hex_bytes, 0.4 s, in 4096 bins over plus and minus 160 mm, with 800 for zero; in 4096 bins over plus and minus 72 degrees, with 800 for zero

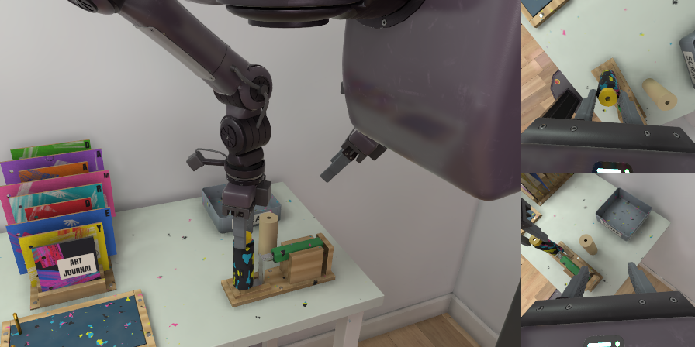R 158 442 839, -52 83 22, 40 0 92, 64. L -17 518 709, 0 100 0, 25 0 97, 38. Base. Camera 1458, 1 48 88, 100 -3 0

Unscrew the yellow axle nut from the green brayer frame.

8008008008008008006AC8008008007FB7FC7F9FFF800800800
